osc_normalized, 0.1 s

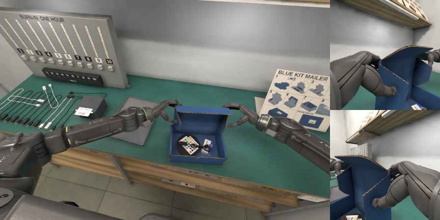R 540 -148 995, -6 83 -56, 80 38 47, 55, tips 13 3 104, 18 72 104, 3 71 105, -11 70 102, -23 73 92. L 516 42 993, 11 -84 -53, -88 17 -45, 48, tips 12 -7 104, 17 -68 105, 4 -67 105, -10 -67 102, -23 -70 92. Base. Head 12 50. Camera 130 16 1477, 63 13 -77, 21 -98 0

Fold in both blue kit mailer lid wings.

[-0.002, 0.002, 0.014, -0.041, -0.088, -0.053, -0.62, 0.001, -0.008, 0.000, 0.000, 0.009, 0.001, 0.000, 0.011, 0.000, 0.000, 0.010, 0.000, -0.002, 0.015, -0.007, -0.001, 0.000, 0.016, 0.040, -0.084, 0.037, -0.46, -0.001, 0.014, 0.000, 0.000, -0.012, 0.000, 0.000, -0.011, 0.001, 0.000, -0.011, 0.000, 0.000, 0.000, 0.000, 0.000, 0.000, 0.000, 0.000, 0.000]
